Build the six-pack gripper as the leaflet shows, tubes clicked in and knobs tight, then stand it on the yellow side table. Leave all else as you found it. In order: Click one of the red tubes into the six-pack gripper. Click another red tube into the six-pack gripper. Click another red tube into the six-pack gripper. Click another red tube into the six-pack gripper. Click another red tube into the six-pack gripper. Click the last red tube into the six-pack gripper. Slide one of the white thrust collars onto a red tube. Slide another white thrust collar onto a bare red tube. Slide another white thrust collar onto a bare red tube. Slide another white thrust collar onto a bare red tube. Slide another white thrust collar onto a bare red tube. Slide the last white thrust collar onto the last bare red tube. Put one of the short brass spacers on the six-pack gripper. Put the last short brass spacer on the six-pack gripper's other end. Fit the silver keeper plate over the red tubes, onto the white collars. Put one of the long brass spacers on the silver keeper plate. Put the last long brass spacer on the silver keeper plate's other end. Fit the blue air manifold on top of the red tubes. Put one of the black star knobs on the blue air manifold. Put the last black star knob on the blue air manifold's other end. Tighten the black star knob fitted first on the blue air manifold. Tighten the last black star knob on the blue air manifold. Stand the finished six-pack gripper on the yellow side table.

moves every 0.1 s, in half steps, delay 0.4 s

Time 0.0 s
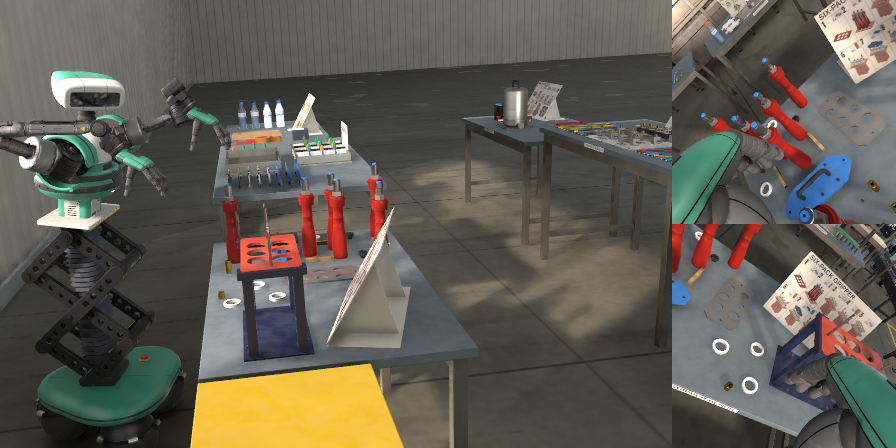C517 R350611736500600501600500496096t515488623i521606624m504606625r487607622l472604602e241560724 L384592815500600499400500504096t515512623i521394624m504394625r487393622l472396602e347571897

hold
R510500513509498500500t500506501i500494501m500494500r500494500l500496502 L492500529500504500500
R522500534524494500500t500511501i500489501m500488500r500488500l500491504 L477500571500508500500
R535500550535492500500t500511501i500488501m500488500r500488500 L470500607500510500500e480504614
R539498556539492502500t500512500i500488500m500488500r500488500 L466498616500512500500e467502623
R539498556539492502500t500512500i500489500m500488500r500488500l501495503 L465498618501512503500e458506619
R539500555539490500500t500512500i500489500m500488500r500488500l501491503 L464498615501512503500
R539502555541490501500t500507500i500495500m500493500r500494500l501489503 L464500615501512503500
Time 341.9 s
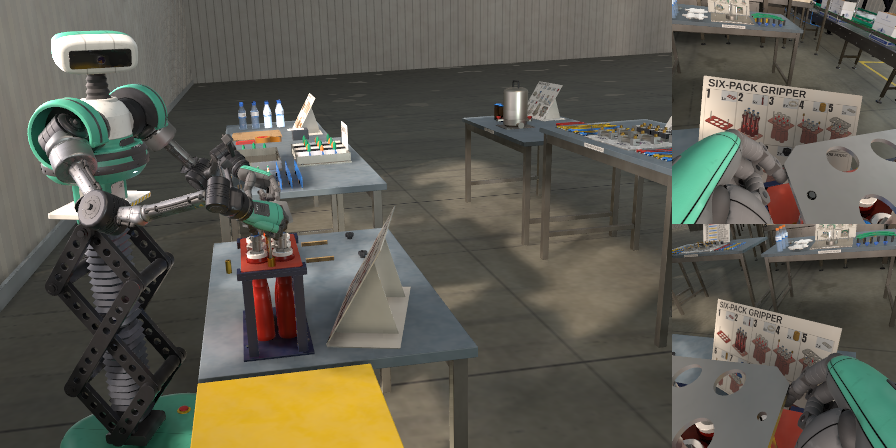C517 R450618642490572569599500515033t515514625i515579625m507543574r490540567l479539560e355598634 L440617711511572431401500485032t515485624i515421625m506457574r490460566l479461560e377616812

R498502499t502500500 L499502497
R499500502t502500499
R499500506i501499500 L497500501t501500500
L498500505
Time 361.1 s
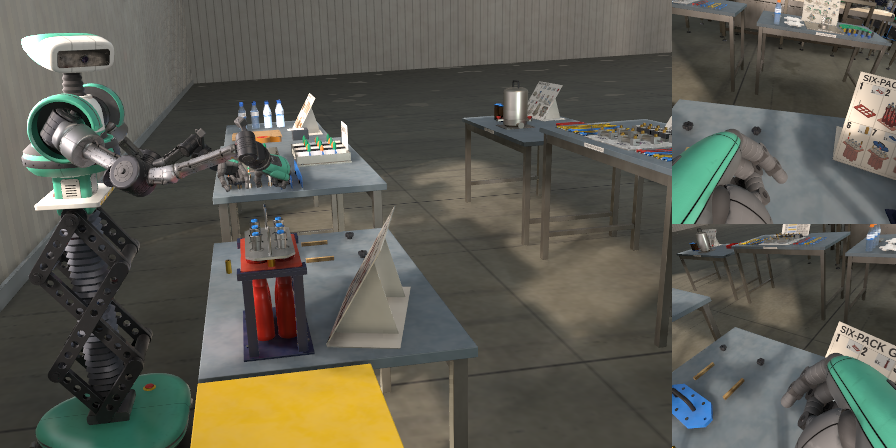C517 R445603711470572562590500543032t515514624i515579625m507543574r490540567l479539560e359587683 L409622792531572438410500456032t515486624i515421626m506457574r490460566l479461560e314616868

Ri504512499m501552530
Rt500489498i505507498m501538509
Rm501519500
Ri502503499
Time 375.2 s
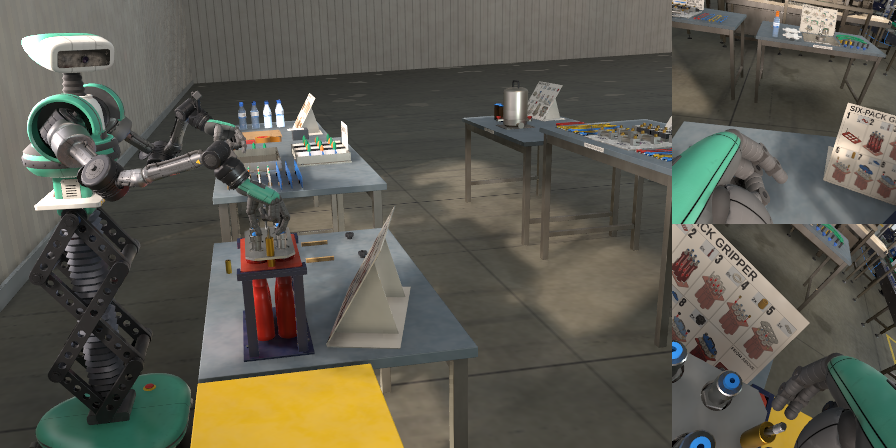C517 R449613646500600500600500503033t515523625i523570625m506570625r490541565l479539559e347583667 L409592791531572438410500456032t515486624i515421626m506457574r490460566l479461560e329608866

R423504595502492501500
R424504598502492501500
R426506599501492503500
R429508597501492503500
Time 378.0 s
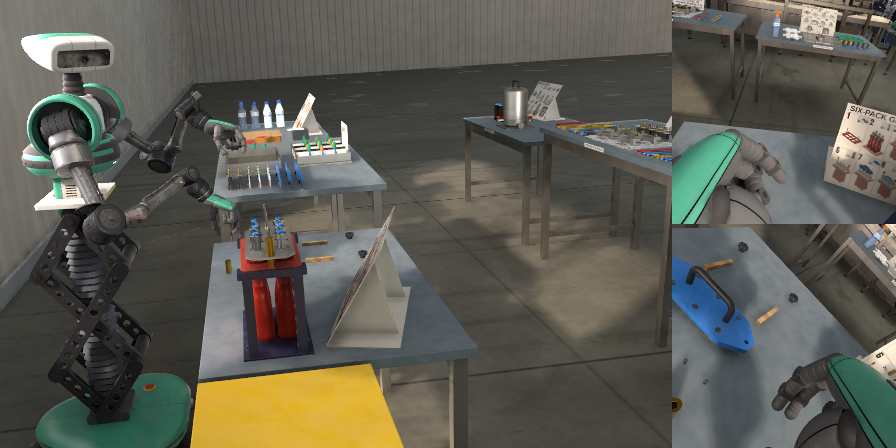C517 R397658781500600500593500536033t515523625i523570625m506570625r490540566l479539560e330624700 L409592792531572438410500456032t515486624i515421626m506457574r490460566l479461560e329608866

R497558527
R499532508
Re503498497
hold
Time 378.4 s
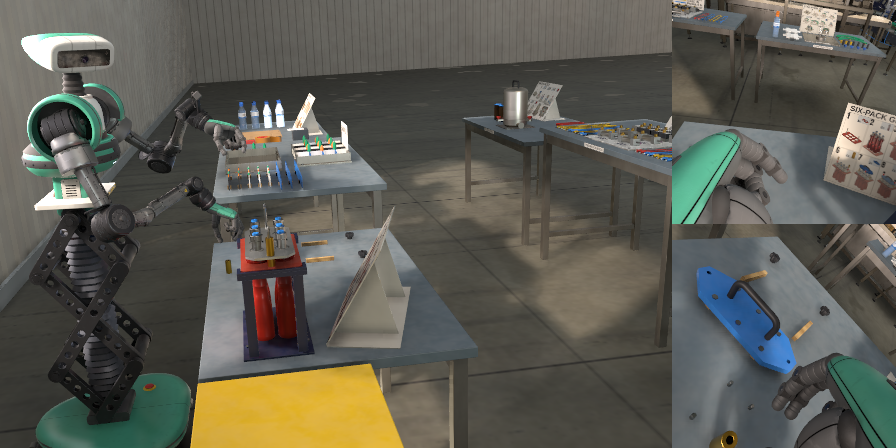C517 R394671798500600500592500540033t515523625i523570625m506570625r490540566l479539560e330627713 L409592792531572438410500456032t515486624i515421626m506457574r490460566l479461560e329608866

hold
hold
hold
R499500497
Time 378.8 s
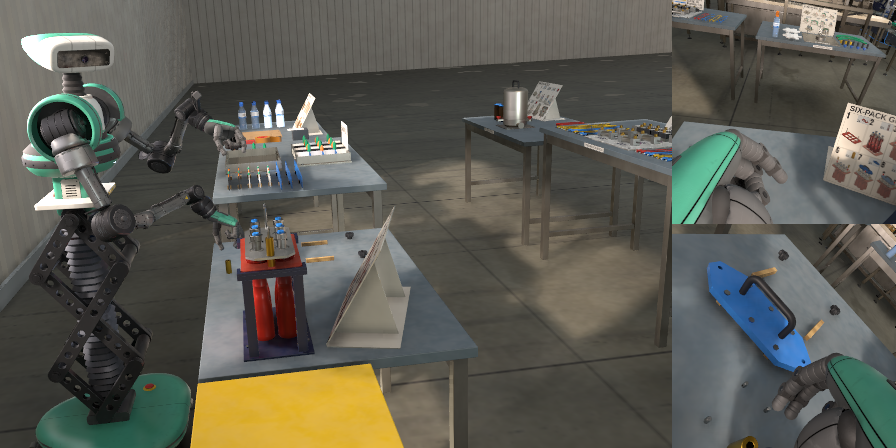C517 R394675799501600500592499540033t515523625i523570625m506570625r490540566l479539560e330627713 L409592791531572438410500456032t515486624i515421626m506457574r490460566l479461560e329608866

hold
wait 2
R492530499t500498500i500503500m500503500
R486558496
R486570496499500502500t500498500
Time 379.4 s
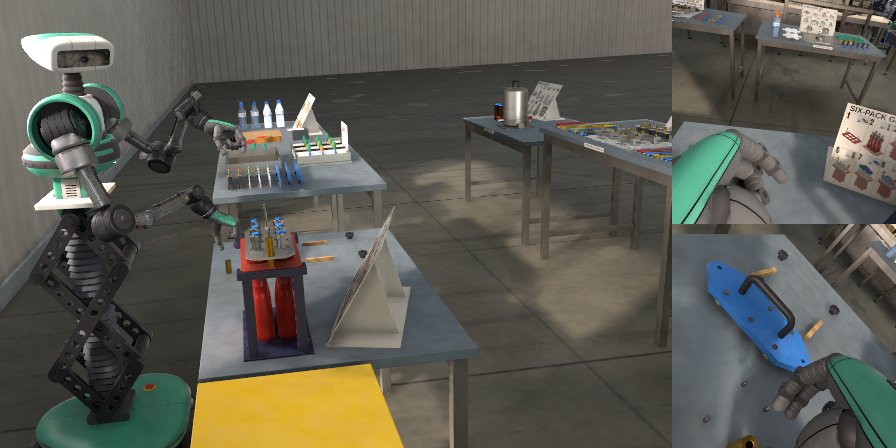C517 R394675798501600500592499540033t515523625i523570625m506570625r490540566l479539560e330627713 L409592792531572438410500456032t515486624i515421626m506457574r490460566l479461560e329608866

R494556499
R498544499
R500532500
R500518500
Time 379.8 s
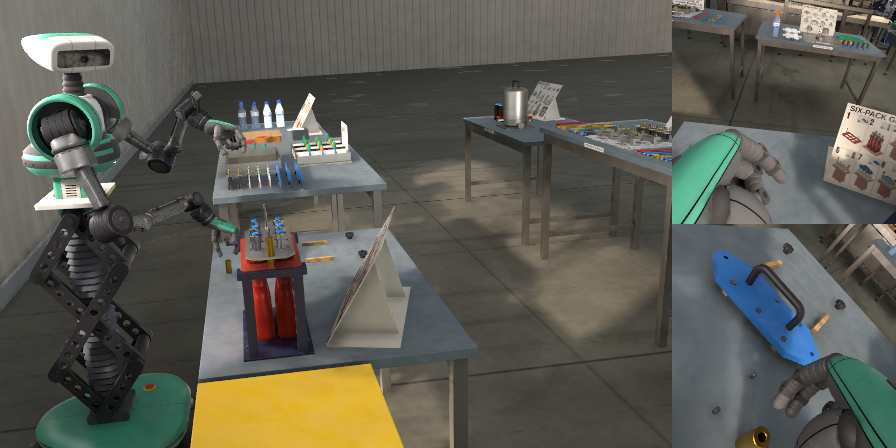C517 R392684798500600500592500540037t515521625i523573625m506573625r490540566l479539560e328628713 L409592792531572438410500456032t515486624i515421626m506457574r490460566l479461560e329608866

hold
hold
hold
Rt500506500i500495500m500495500
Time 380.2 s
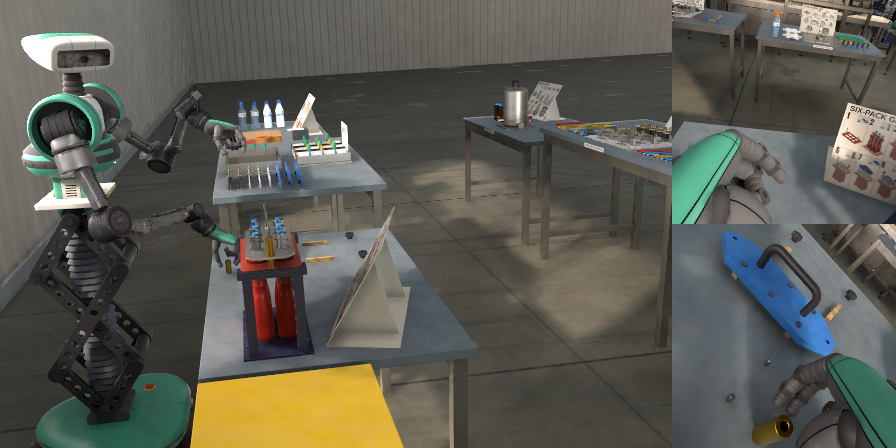C517 R392691798500600500592500540038t515521625i523573625m506573625r490540566l479539560e327628715 L409592792531572438410500456032t515486624i515421626m506457574r490460566l479461560e329608866

R500498500
Rt500506500m500495500
Rt500505500i500495500m500495500
Rt500505500i500495500m500495500
Rt500505500m500495500
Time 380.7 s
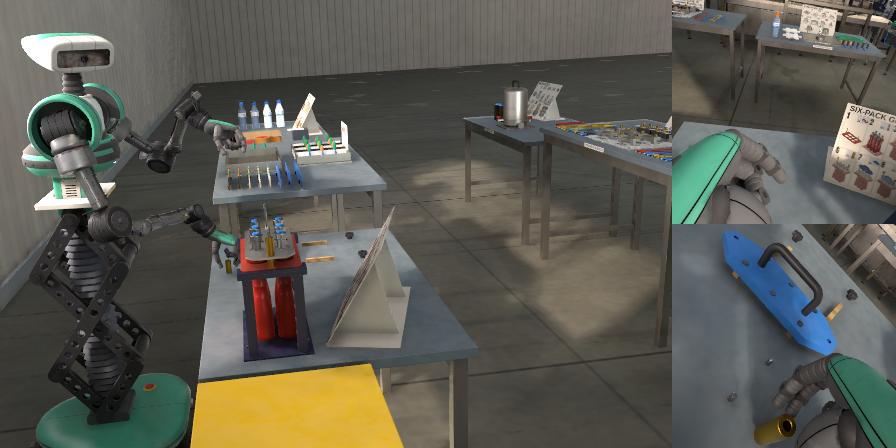C517 R392691798500600500592500540030t515525625i523570625m506570625r490540566l479539560e327628715 L409592792531572438410500456032t515486624i515421626m506457574r490460566l479461560e329608866

Rt500504500i500495500m500495500
Rt500505500i500495500m500495500
Rt500505500i500495500m500495500
Rt500500499i500499500m500495500
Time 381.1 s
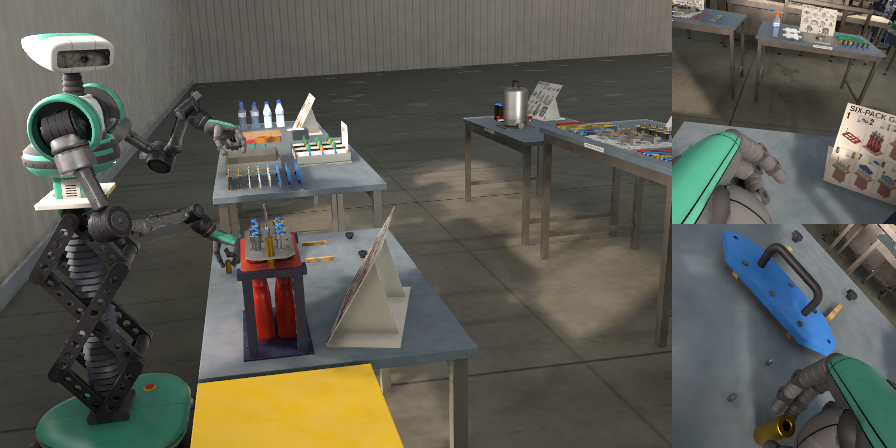C517 R392691798500600500592500540019t515530625i523564625m506564625r490540566l479539560e327628715 L409592792531572438410500456032t515486624i515421626m506457574r490460566l479461560e329608866

Rt500505498i500498499m500498499
Rt501512496i499495498m500496497r500500498l500500498
Rt502518495i499493498m500495497r500500497
Rt501514496i499494498m500495498l501500497
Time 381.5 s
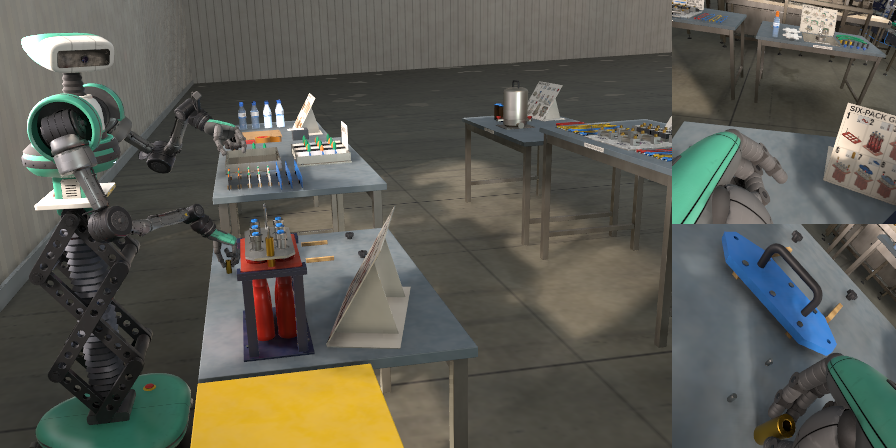C517 R392691798500600500592500540014t515532625i524561626m506560626r490540566l479539560e327628715 L409592792531572438410500456032t515486624i515421626m506457574r490460566l479461560e329608866

Rr500500497 L500478500
Rm500494497r500500497l501500498 L500442500
R500498500i499493498l500500498 L500430500
R500494500r500500497l500500498 L500458500
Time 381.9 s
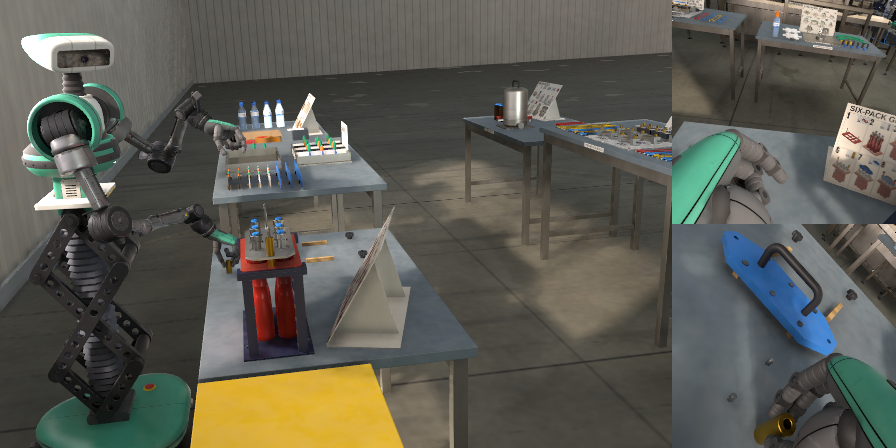C517 R392691798500600500592500540011t515534624i524561626m506560625r490540564l479540557e327628715 L409592792531572438410500456032t515486624i515421626m506457574r490460566l479461560e329608866

R500476500t501513496l500500498 L500488500
R500450500r500501497l500501498
R503422493m499493497l500501498
R510404476500504500500t501515495i498492497r500501498l500501498e515490472
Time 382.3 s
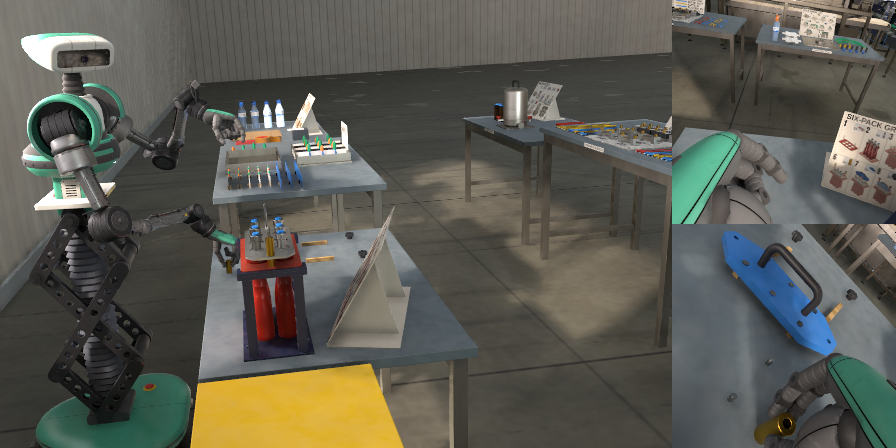C517 R392690798500600500592500540011t515534624i524561625m507560625r490540561l479540555e327628715 L409582792531572438410500456032t515486624i515421626m506457574r490460566l479461560e334604864

R522396455500508500500t501516495i498491497m499492497e521488463
R530398441500512500500t501516494r499501499l500501499e520486461
R534404432500514500500r499501499l500501499
R538406429499514502500
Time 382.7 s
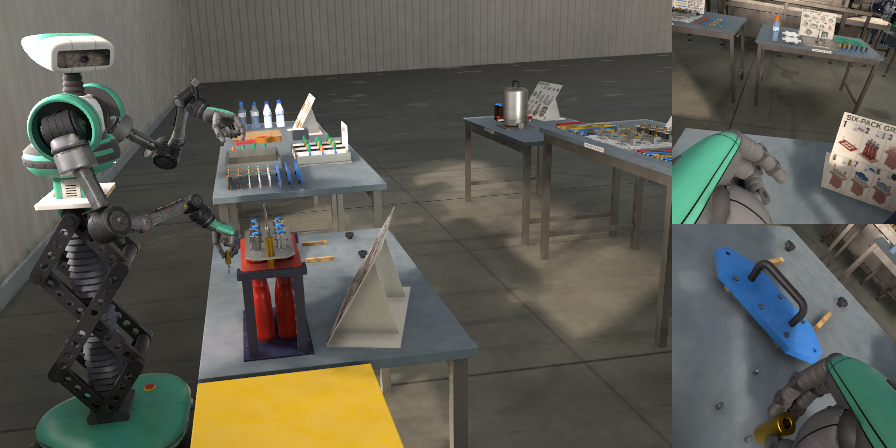C517 R393677796500600500592500539011t515534624i524560625m506560625r490541558l479541552e328627711 L409582792531572438410500456032t515486624i515421626m506457574r490460566l479461560e334604864

R538406429499514502500
R536406428499514502500r500502499
R536406428500514500500
R537406427500514500500
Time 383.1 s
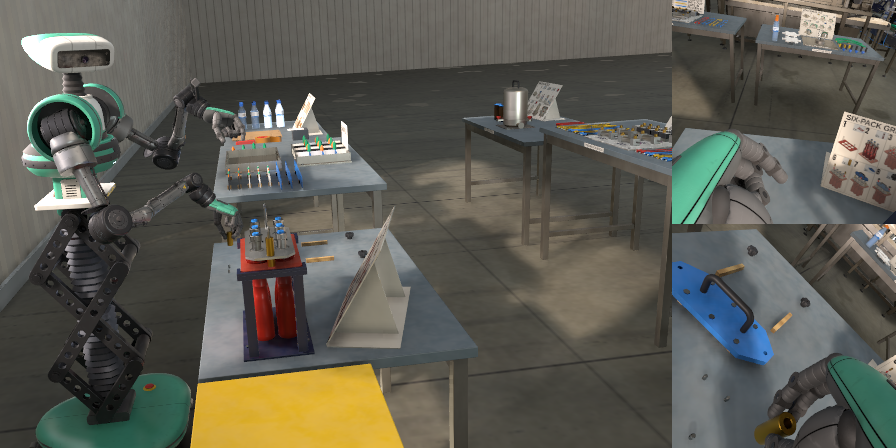C517 R399658784500600500595499531010t515535624i524560625m505560625r490542557l478542551e331625704 L409582792531572438410500456032t515486624i515421626m506457574r490460566l479461560e334604864

R537408427500514500500
R539410426497512501500e534468473
R541416422497514501500e534466473
R543418416500514500500
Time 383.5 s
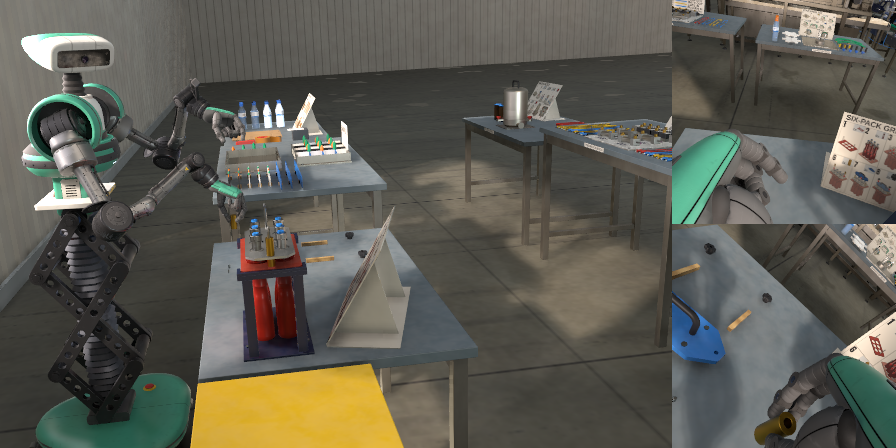C517 R406642771500600501597500523010t515535624i524560625m505560625r490543556l478542551e335622699 L409582792531572438410500456032t515486624i515421626m506457574r490460566l479461560e334604864

R543428412500514500500
R547434407500514500500
R548442405500514500500
R550448402500514500500
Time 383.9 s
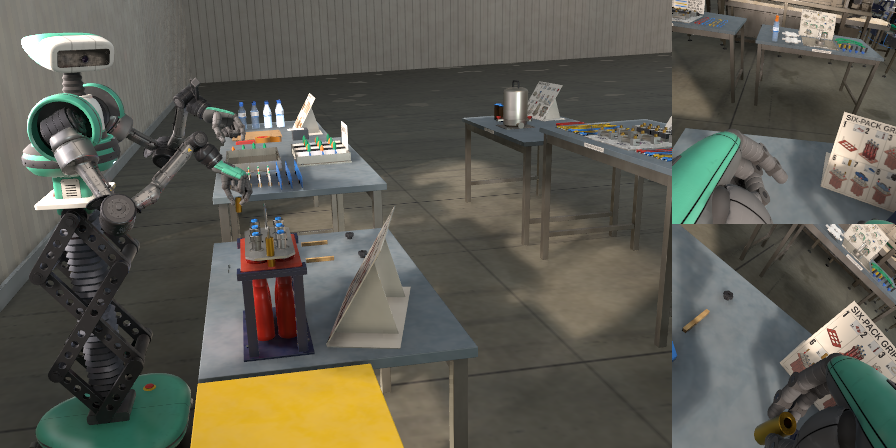C517 R415623754500600500599500513010t516535624i524560625m505560625r490543556l478542551e342615693 L409582792531572438410500456032t515486624i515421626m506457574r490460566l479461560e334604864

R551454400498514499500
R552460396498514499500
R552464396500514500500
R552466396500514500500
